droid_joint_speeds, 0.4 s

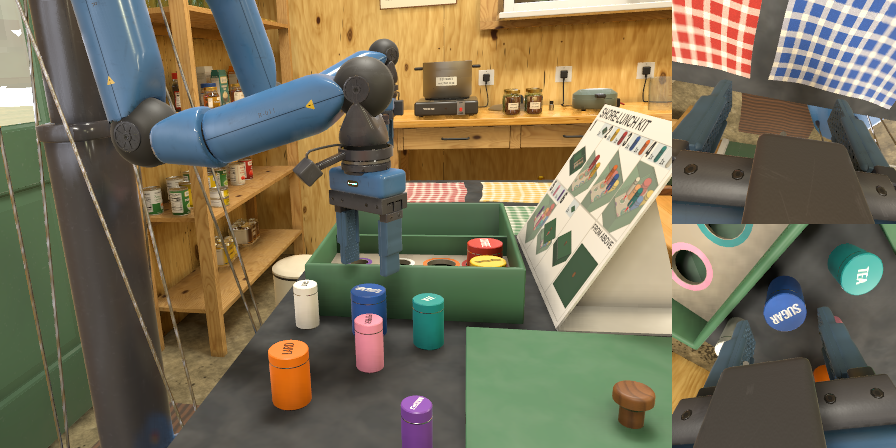R joints 5 2 104 0 -106 -60, 443 -247 107, 0 1 -100, 82 -58 -1, 62. L joints 39 9 104 0 -113 -39, 387 468 156, 0 0 -100, 0 -100 0, 94. Torso joints 778. Base. Camera 550 -953 357, -20 94 -27, 98 19 -5

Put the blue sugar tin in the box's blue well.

[0.02, -0.04, -0.33, 0.00, 0.37, -0.02, 0.34, 0.00, 0.00, 0.00, 0.00, 0.00, 0.00, 0.00, 0.000, 0.000, 0.000, 0.000]
